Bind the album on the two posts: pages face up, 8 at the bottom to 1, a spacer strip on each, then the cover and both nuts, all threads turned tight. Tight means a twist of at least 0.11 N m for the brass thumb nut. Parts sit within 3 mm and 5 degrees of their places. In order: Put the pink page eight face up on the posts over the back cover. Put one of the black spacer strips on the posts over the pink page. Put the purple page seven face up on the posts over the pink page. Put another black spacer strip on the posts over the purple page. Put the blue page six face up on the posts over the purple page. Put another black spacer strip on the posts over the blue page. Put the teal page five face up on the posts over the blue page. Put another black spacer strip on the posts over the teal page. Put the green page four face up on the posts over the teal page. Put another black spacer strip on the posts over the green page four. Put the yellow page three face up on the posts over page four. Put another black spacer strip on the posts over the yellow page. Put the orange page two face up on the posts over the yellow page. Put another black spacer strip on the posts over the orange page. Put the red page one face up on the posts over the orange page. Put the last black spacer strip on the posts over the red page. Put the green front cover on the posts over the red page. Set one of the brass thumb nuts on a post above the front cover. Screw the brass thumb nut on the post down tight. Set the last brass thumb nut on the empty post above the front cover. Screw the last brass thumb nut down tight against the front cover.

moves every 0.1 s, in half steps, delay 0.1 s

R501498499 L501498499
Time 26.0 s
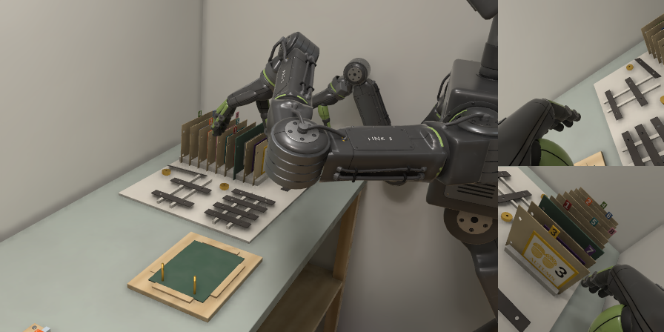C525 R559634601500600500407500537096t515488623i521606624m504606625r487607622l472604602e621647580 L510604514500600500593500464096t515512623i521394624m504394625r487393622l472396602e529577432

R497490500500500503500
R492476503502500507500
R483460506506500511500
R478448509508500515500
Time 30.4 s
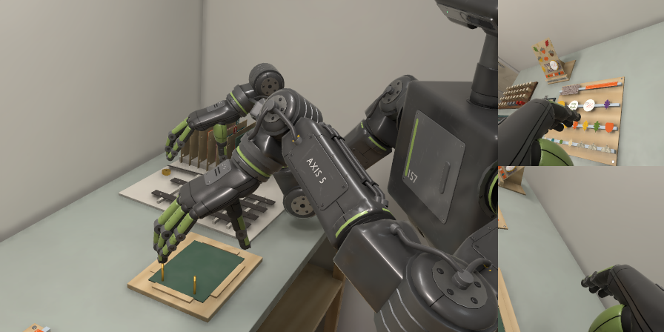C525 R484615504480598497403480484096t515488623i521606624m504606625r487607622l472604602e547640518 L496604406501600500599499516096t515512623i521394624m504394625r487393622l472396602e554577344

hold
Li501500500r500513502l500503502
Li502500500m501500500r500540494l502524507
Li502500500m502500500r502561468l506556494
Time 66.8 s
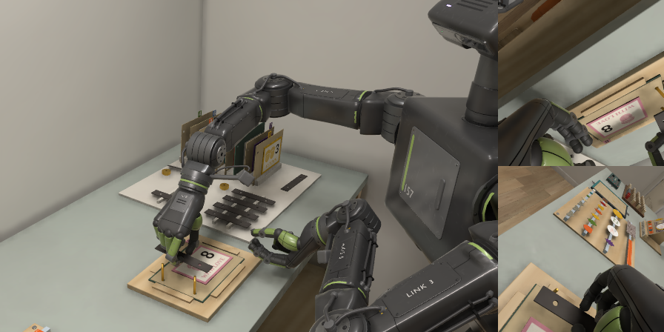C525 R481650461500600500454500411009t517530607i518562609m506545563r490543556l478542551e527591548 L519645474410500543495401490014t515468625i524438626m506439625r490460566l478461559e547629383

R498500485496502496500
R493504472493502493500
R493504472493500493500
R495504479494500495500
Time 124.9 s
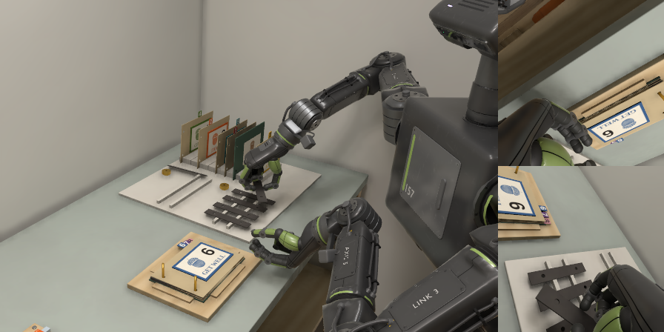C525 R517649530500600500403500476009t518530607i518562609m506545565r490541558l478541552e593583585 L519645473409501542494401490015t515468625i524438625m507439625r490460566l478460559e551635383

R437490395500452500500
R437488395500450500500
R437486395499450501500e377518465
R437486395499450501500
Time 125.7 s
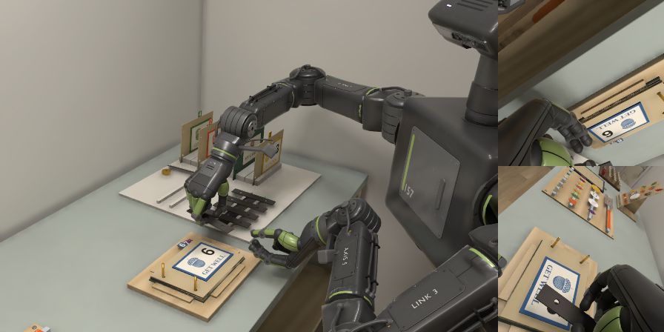C525 R489645484500600500443500418009t518530607i518562609m506545565r490541558l478541552e541591565 L519645473409501542494401490015t515468625i524438625m507439625r490460566l478460559e551635383

R474516393499484501500e428508425
R483518413
R491516437
R499508466
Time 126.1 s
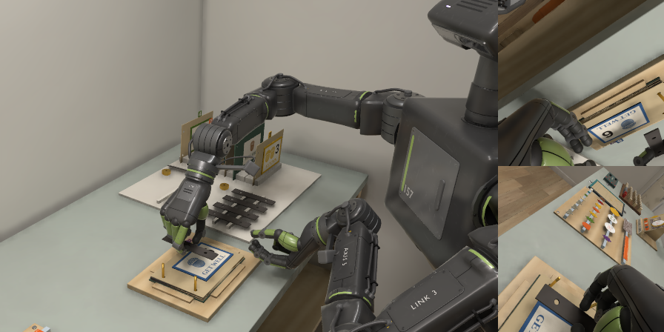C525 R483648463500600500453500412009t518530607i518562609m506545565r490541558l478541552e529593550 L519645473409501542494401490015t515468625i524438625m507439625r490460566l478460559e551635383

hold
hold
hold
hold
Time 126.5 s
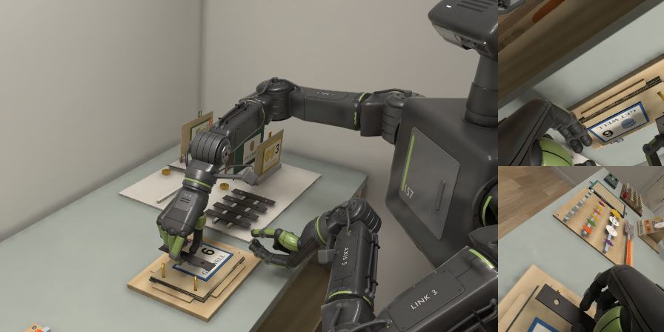C525 R483649461500600499452499412009t518530607i518562609m506545565r490541558l478541552e528594550 L519645473409501542494401490015t515468625i524438625m507439625r490460566l478460559e551635383

hold
hold
R504496498
hold
hold
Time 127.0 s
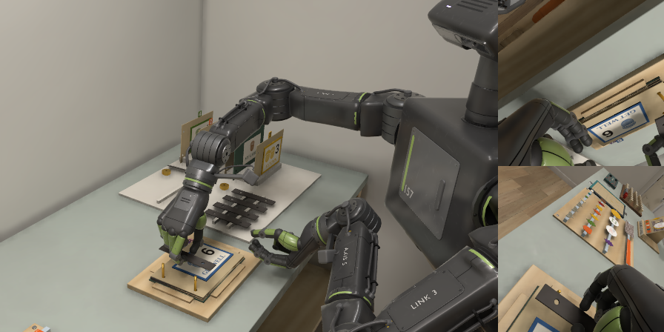C525 R483649461500600499452499412009t518530607i518562609m506545565r490541558l478541552e529594550 L519645473409501542494401490015t515468625i524438625m507439625r490460566l478460559e551635383

hold
R494504486500496500500
R486508474497494500500
R486506471497494500500
R491504478499496501500t498502498i501494497r500501500
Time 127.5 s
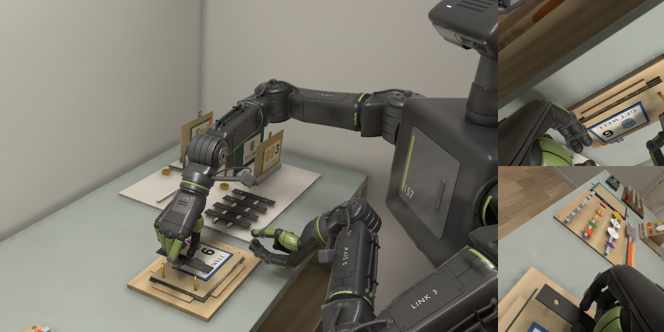C525 R481650458500600498455498411009t518530607i518562609m506545565r490541558l478541552e526595546 L519645473409501542494401490015t515468625i524438625m507439625r490460566l478460559e551635383

R497506489499498501500
R501508496
R503508500
R503508500
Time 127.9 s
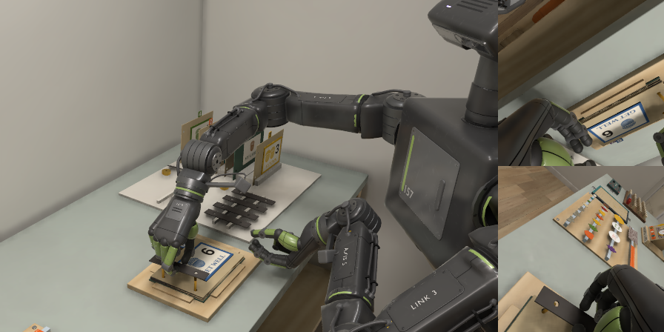C525 R480652456500600497456498410009t517530607i518562609m506545565r490542558l478541552e526596545 L519645473409501542494401490015t515468625i524438625m507439625r490460566l478460559e551635383

R501510499
R503512497
R503508497
hold
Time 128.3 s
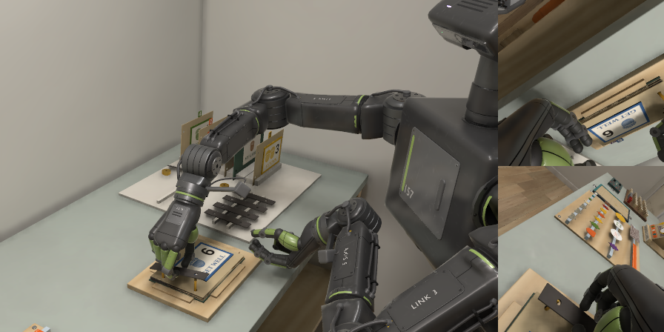C525 R480655456500600497456498410009t517530607i518562608m506545565r490542558l478541552e526598544 L519645473409501542494401490015t515468625i524438625m507439625r490460566l478460559e551635383

hold
hold
R503494500
R503488500
R501482499
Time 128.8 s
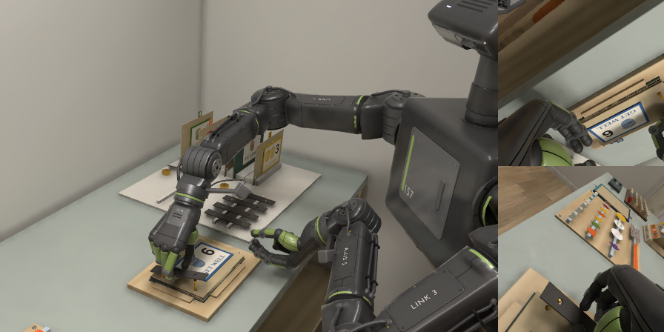C525 R480655456500600497456498410009t517530607i518562608m506545565r490542558l478541552e526597545 L519645473409501542494401490015t515468625i524438625m507439625r490460566l478460559e551635383

R503478497
R503476497
R501478499
R501486499
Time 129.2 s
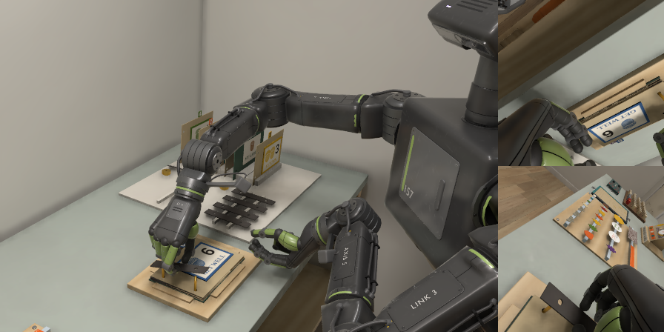C525 R480650456500600497456497410009t517530607i518562608m506545565r490542558l478541552e526595545 L519645473409501542494401490015t515468625i524438625m507439625r490460566l478460559e551635383

hold
hold
R506496503504502507500
R509496508508504515500
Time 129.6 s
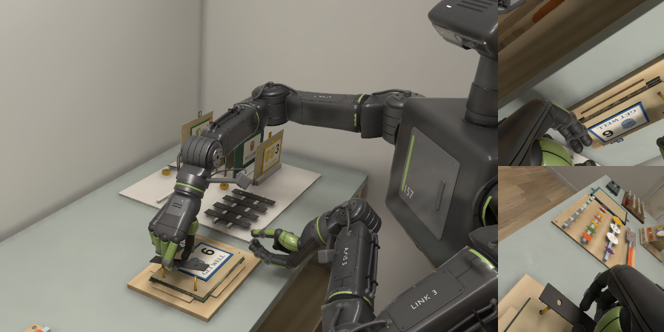C525 R480649456499600498456498410009t517530607i518562608m506545565r490542558l478541552e526595545 L519645473409501542494401490015t515468625i524438625m507439625r490460566l478460559e551635383

R512496511508506518500
R513498509509506517500
R510498507509504514500
R507496504505502510500
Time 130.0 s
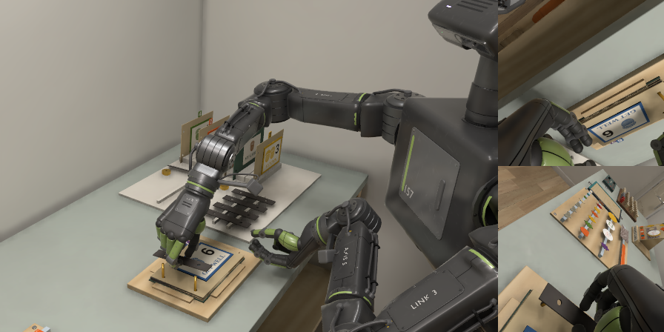C525 R481649458487599504453497412009t517530607i518562608m506545565r490542558l478541552e527594548 L519645473409501542494401490015t515468625i524438625m507439625r490460566l478460559e551635383

hold
hold
Rt501503498
hold
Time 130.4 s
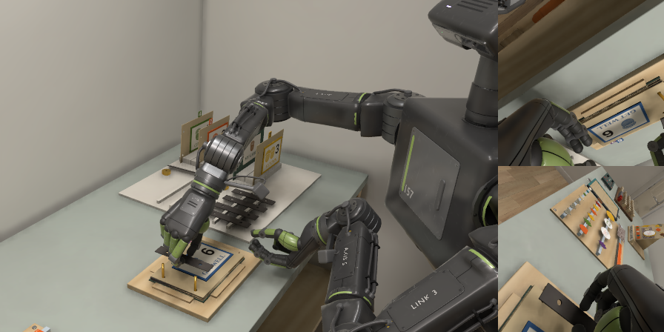C525 R482649459484599505452497412009t517530607i518562608m506545565r490542558l478541552e528594548 L519645473409501542494401490015t515468625i524438625m507439625r490460566l478460559e551635383

R500500497
R498504490e494494492
R495508482e491498486
R492506482
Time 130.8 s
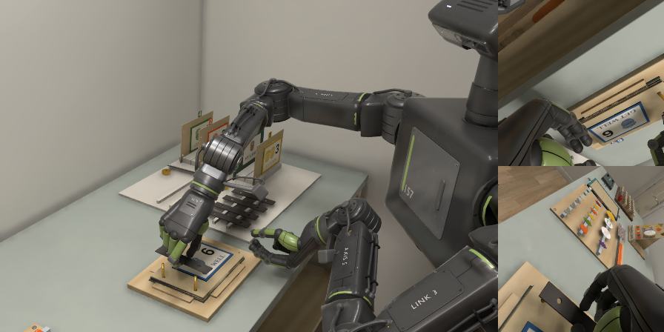C525 R481650458484599505452497412009t518530607i518562608m506545565r490542558l478541552e526593546 L519645473409501542494401490015t515468625i524438625m507439625r490460566l478460559e551635383

R494506486499502501500
R500504492
R503506497
R503508500
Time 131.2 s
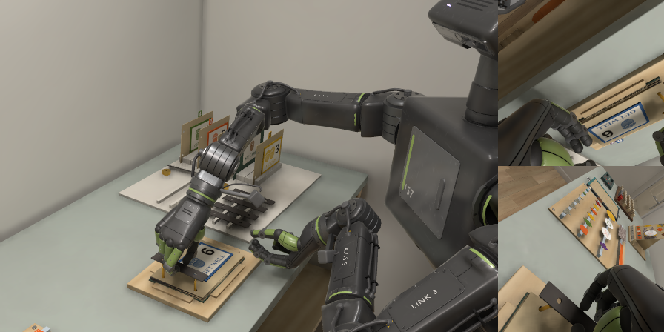C525 R480652455483598505452496413009t518530607i518562608m506545565r490542558l478541552e526595545 L519645473409501542494401490015t515468625i524438625m507439625r490460566l478460559e551635383

R501510499
R501510499
R501512499
hold
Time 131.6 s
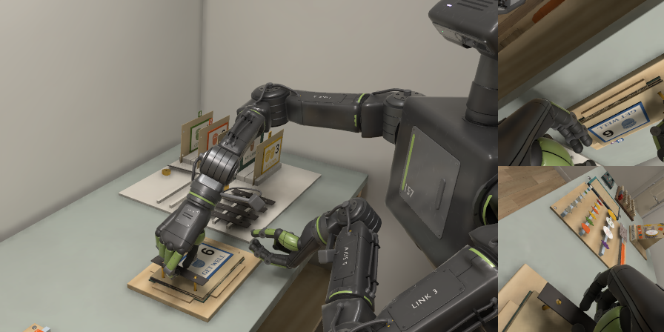C525 R480654455483598505452496413009t518530607i518562608m506545565r490542558l478541552e526596545 L519645473409501542494401490015t515468625i524438625m507439625r490460566l478460559e551635383

hold
hold
R504494498
R504488498
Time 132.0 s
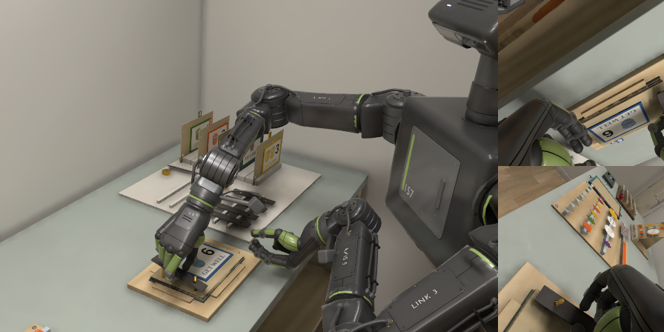C525 R480655455483598505452496413009t518530607i518562608m506545565r490542558l478541552e526596545 L519645473409501542494401490015t515468625i524438625m507439625r490460566l478460559e551635383

R501482499
R501478499
R501476499
R501478499
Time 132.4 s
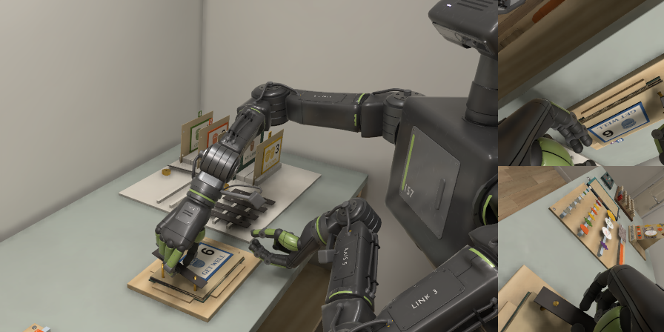C525 R480651456483598505452496413009t518530607i518562608m506545565r490542558l478541552e526595545 L519645473409501542494401490015t515468625i524438625m507439625r490460566l478460559e551635383

R503486497
hold
hold
hold
R504498504498498493500
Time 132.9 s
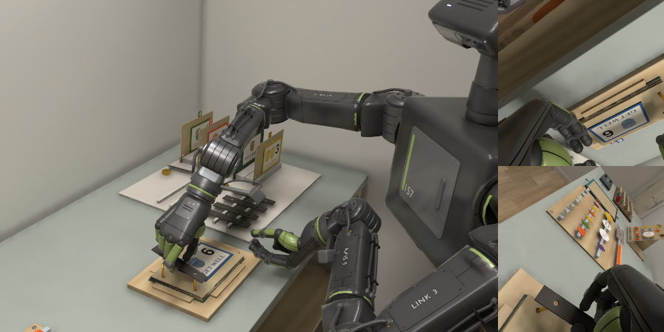C525 R480649455483598505452496413009t518530607i518562608m506545565r490542558l478541552e526594545 L519645473409501542494401490015t515468625i524438625m507439625r490460566l478460559e551635383

R504498507497496486500
R503496508494496483500
R506496508494496483500
R506498508494496483500
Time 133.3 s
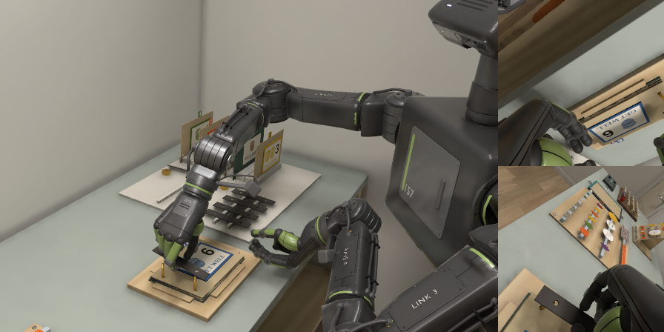C525 R481649457493600501454498411009t518530607i518562608m506545565r490542558l478541552e526594546 L519645473409501542494401490015t515468625i524438625m507439625r490460566l478460559e551635383

R506498508495496485500
R503498506497498489500
R503498503498500493500
hold
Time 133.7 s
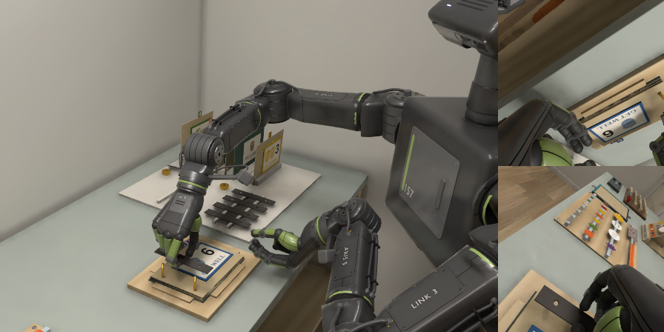C525 R481649459503600498455500411009t518530607i518562608m506545565r490542558l478541552e527594547 L519645473409501542494401490015t515468625i524438625m507439625r490460566l478460559e551635383

hold
hold
R498502490
R494506483499500501500
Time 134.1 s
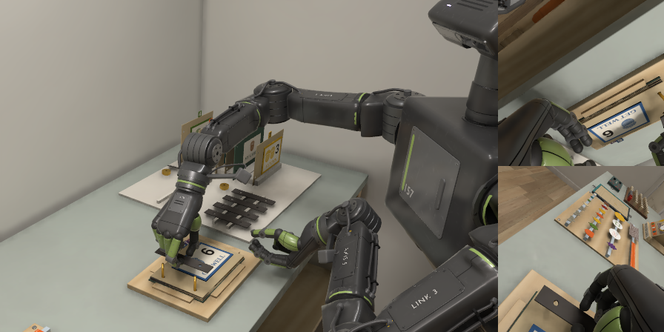C525 R481650458504600498455500411009t518530607i518562608m506545565r490542558l478541552e527595546 L519645473409501542494401490015t515468625i524438625m507439625r490460566l478460559e551635383

R492506482497500500500
R495504487
R500504492
R501506496
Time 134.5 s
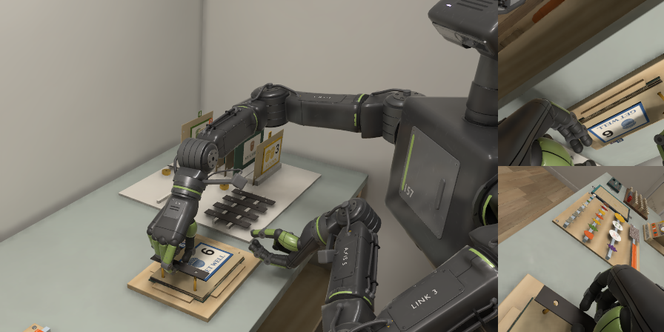C525 R480651455504600497455499411009t518530607i518562608m506545565r490542558l478541552e525596544 L519645473409501542494401490015t515468625i524438625m507439625r490460566l478460559e551635383

R501506499
R501508499e499498499
R504510498
R504510498
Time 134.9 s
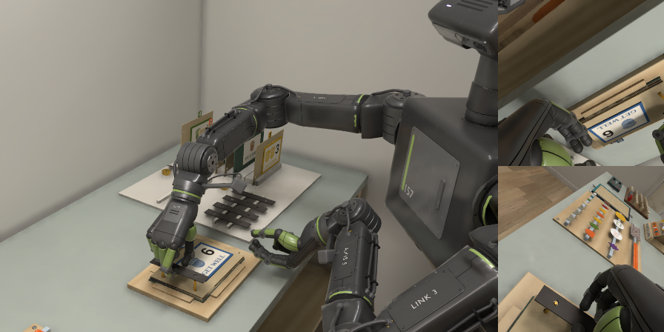C525 R480654455504600497455499411009t518530607i518562608m506545565r490542558l478541552e525596544 L519645473409501542494401490015t515468625i524438625m507439625r490460566l478460559e551635383

R501506499
R501502499
hold
Rt499503498
hold
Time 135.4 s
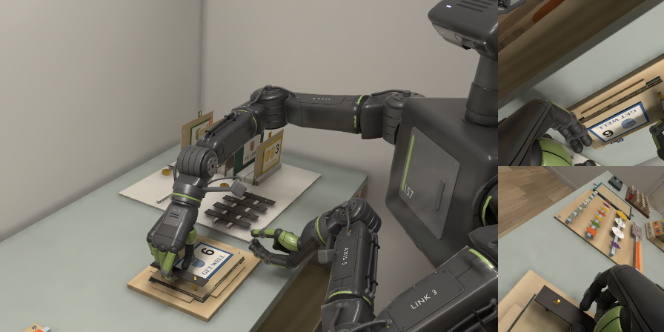C525 R480655455504600497455499411009t518530607i518562608m506545565r490542558l478541552e525597544 L519645473409501542494401490015t515468625i524438625m507439625r490460566l478460559e551635383

R501508499499500501500
R503518497
R504522498
R504522498t499502498i501496498
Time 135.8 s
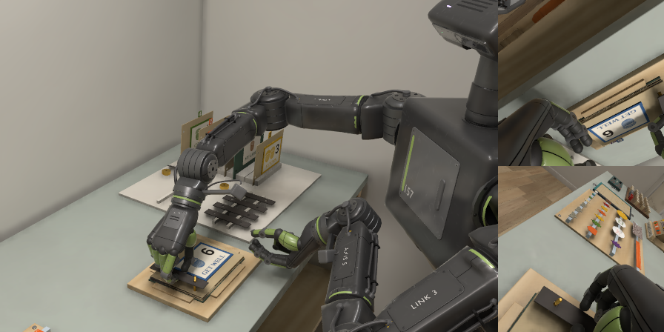C525 R480658455504600496455498411009t518530607i518562608m506545565r490542558l478541552e526599543 L519645473409501542494401490015t515468625i524438625m507439625r490460566l478460559e551635383

Rt500501499i500499499
Rt500499500i500501500
R501496499t500496500i500503500
R501492499t500494502i500505500
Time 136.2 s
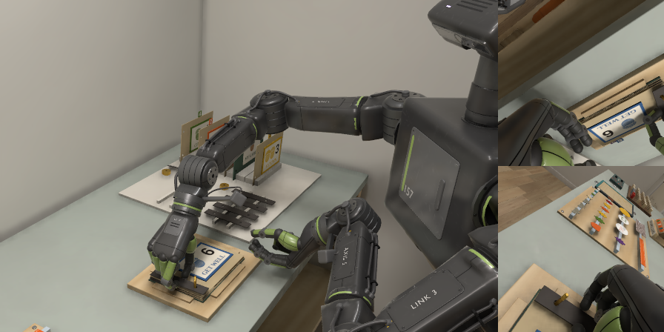C525 R480660455504600496455498411009t518529607i518563608m506545565r490542558l478541552e526600543 L519645473409501542494401490015t515468625i524438625m507439625r490460566l478460559e551635383

R501480499t499494500i499508500m500499504r500498503l500499503
R503466500t499497499m500500506r500498504
R501458499m500500506r500498504
R503460497i500500499m500500505r500498503l500500502
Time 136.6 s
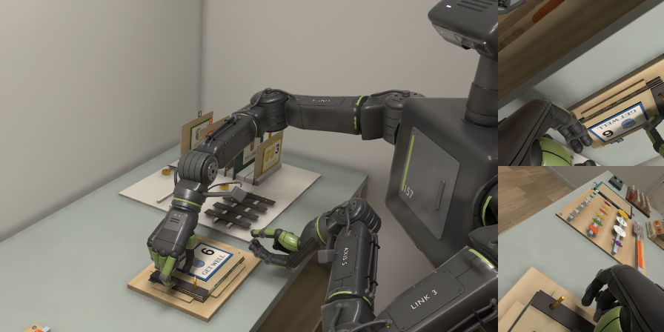C525 R480655455504600496455498411019t517523607i517571608m506544569r490540561l478540555e526597544 L519645473409501542494401490015t515468625i524438625m507439625r490460566l478460559e551635383

R504476498m500499504r500500502
Rr500500502l501500502
Rm500500501r500500502
Rr500500502l501500502
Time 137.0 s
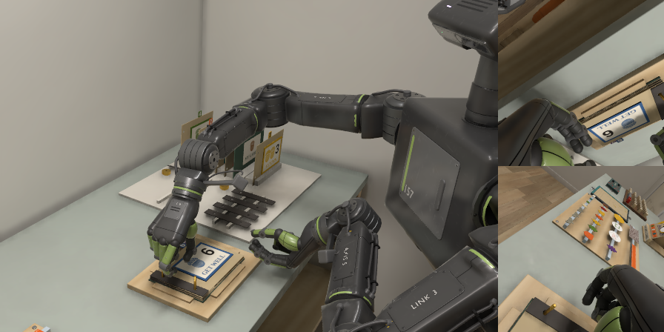C525 R480651455504600496455498411019t517523606i517570607m506543574r490539564l479540557e526596544 L519645473409501542494401490015t515468625i524438625m507439625r490460566l478460559e551635383

R501498499
Rt501498504i499504506m500500504
Rt501489513i500515515m499505522l500499501
Rt502476517i503527517m499528544
Rt498469512i504528509m500552544r500501501
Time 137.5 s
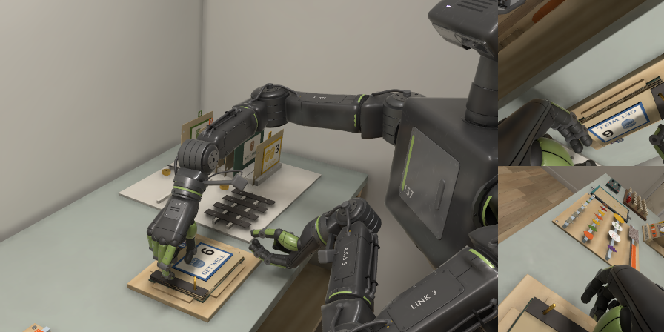C525 R480651455504600496455498411041t518512619i517587623m505549599r490540565l478539559e526596544 L519645473409501542494401490015t515468625i524438625m507439625r490460566l478460559e551635383

Rt498476504i506519501m501555526
Rt497489500i505508499m502537507
Rt499496499m501516500
Ri501500500
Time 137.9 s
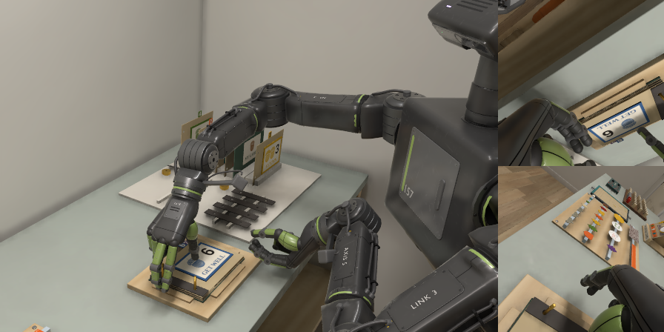C525 R480651455504600496455498411096t515489623i524606624m506604625r490540566l478539559e526596544 L519645473409501542494401490015t515468625i524438625m507439625r490460566l478460559e551635383

Rm500502500
R503494500t500505501i500494501m500494500
R503472508t500511501i500487501m500488500
R505448524t499513501m500488500e511470524
R512448558t499513500m500488500
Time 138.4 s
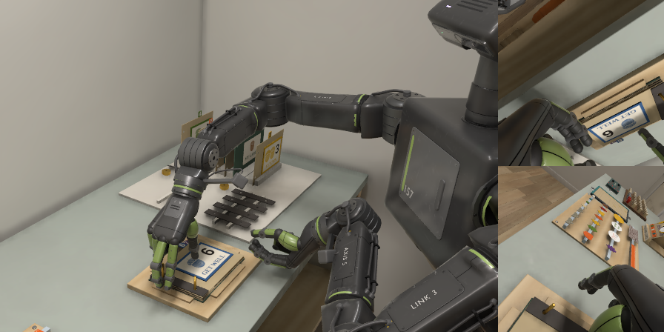C525 R480648457504600496455498411085t516496624i524594627m506597625r490540566l478539559e527593547 L519645473409501542494401490015t515468625i524438625m507439625r490460566l478460559e551635383

R517460593t500512500i500493499m500488500
R518470610t500512500i500490500m500488500
R519472611t500512500i500489500m500488500
R519470608t500511500i500489500m500488500
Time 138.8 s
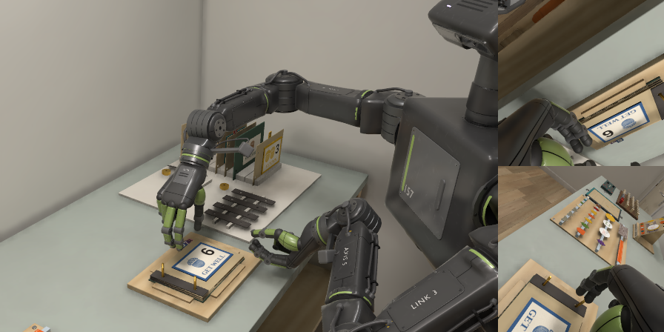C525 R483640477503600496455497411057t515511624i524584626m506582625r490540566l478539559e539590562 L519645474409501542494401490015t515468625i524438625m507439625r490460566l478460559e551635383

R519470608t500510500i500489500m500488500
R519472611501502499500t500509500i500488500m500488500
R519472611501506499500t500509500i500487500
R518474613501514501500t500509500i500493500m500494500
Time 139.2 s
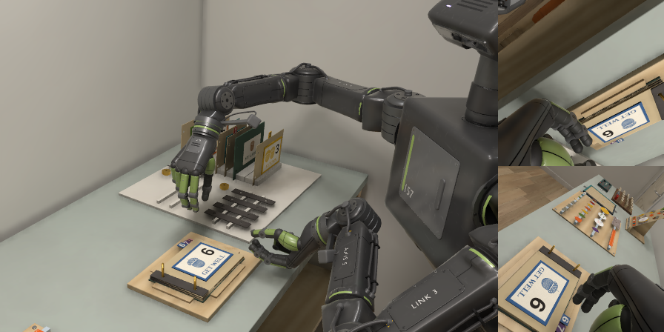C525 R487634502504600496454498411030t515523625i524570626m506567626r490540566l478539559e555589574 L519645473409501542494401490015t515468625i524438625m507439625r490460566l478460559e551635383

R519476611501518501500t500504500i500495500m500496500
R519478611501524499500m500499500
R518478613503530500500t500504499i500496499m500497499r500500499
R518480610503536500500t500500499i500499500m500499500
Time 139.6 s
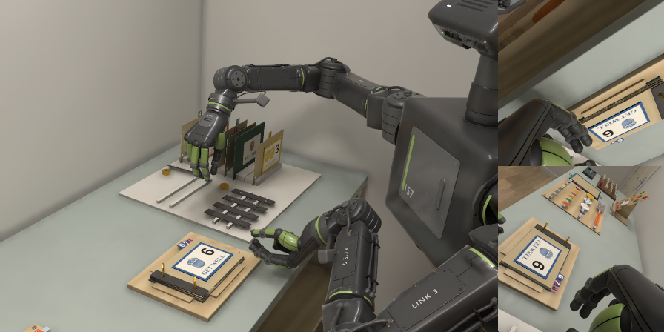C525 R491629527503600496440498420019t515529625i524563626m506563625r490540566l478539559e572586582 L519645473409501542494401490015t515468625i524438625m507439625r490460566l478460559e551635383

R519482611503542500500t500502500
R518484613503548500500i500501500m500501500
R519486611503554500500e568498509 Le500500503
R519490605504558501500
